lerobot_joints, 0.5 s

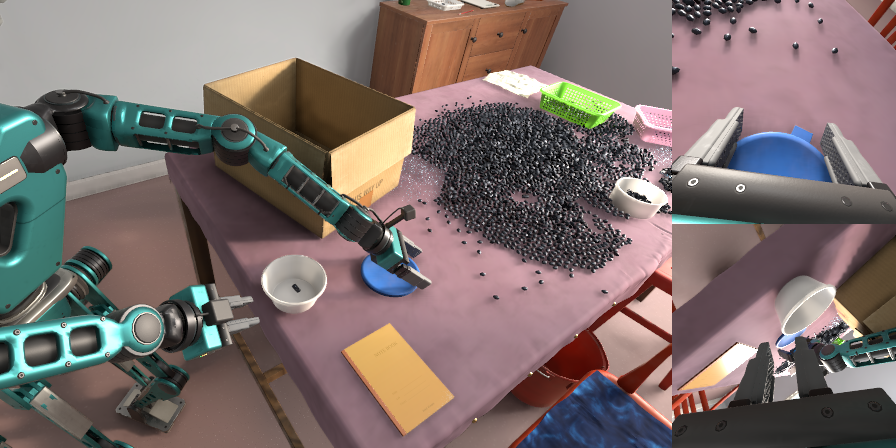R joints 117 19 -133 104 -115 1 -98, 488 58 124, 31 74 -60, -62 64 46, 26. L joints 85 26 -119 40 59 -30 -110, 754 373 24, 74 28 -62, 36 -93 0, 86. Torso joints 121. Camera 713 -289 688, -18 73 -66, 95 30 8
{"right_j1.pos": 117.2, "right_j2.pos": 19.3, "right_j3.pos": -133.2, "right_j4.pos": 104.5, "right_j5.pos": -114.6, "right_j6.pos": 1.2, "right_j7.pos": -98.3, "right_grip.pos": 27, "left_j1.pos": 84.7, "left_j2.pos": 26.2, "left_j3.pos": -118.9, "left_j4.pos": 39.6, "left_j5.pos": 58.6, "left_j6.pos": -30.3, "left_j7.pos": -110.3, "left_grip.pos": 91, "t1.pos": 121.0}

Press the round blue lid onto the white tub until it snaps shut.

{"right_j1.pos": 117.1, "right_j2.pos": 19.3, "right_j3.pos": -133.2, "right_j4.pos": 104.4, "right_j5.pos": -114.6, "right_j6.pos": 1.2, "right_j7.pos": -98.4, "right_grip.pos": 27, "left_j1.pos": 91.1, "left_j2.pos": 36.9, "left_j3.pos": -123.1, "left_j4.pos": 68.7, "left_j5.pos": 39.2, "left_j6.pos": -40.9, "left_j7.pos": -86.9, "left_grip.pos": 91, "t1.pos": 121.3}
